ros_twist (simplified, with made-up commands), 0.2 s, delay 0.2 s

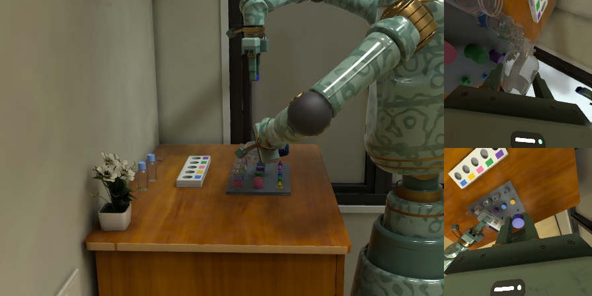R 501 -162 295, -1 0 -100, -10 -99 0, 24. L 453 8 98, 35 -82 -45, 31 -35 88, 59. Base. Camera 143 1578 520, 25 -93 -25, -97 -26 -2

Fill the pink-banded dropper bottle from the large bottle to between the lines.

right_twist: {linear: {x: 0.000, y: 0.000, z: 0.000}, angular: {x: 0.00, y: 0.00, z: 0.00}}
right_gripper: {position: 0.014}
left_twist: {linear: {x: 0.000, y: 0.000, z: 0.000}, angular: {x: 0.00, y: 0.00, z: 0.00}}
left_gripper: {position: 0.053}
cmd_vel: {linear: {x: 0.000, y: 0.000}, angular: {z: 0.00}}
